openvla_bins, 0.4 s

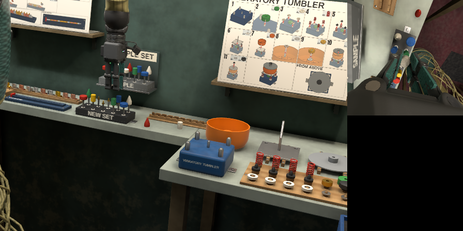R -205 -110 1597, -8 95 30, -29 26 -92, 21. Camera 520, 8 -95 -30

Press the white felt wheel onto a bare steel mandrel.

102 146 140 127 133 131 1
